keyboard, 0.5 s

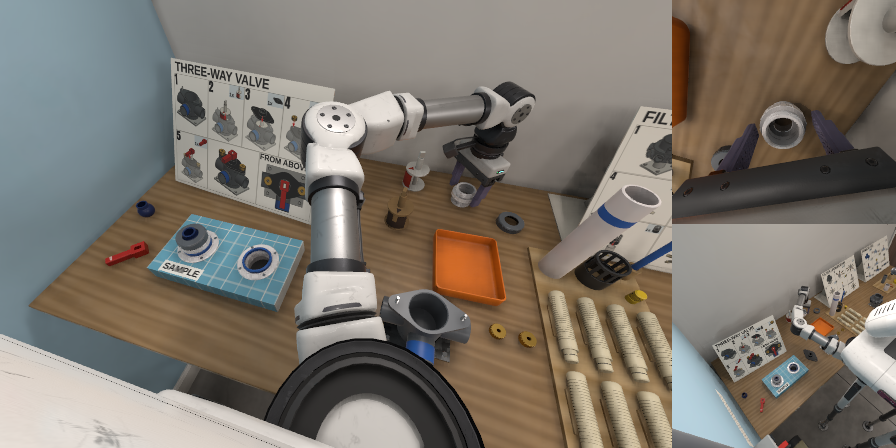R 326 476 492, 1 100 0, -35 0 94, 72. Base. Camera 1332, 0 78 63, 100 0 0

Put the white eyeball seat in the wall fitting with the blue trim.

> x25
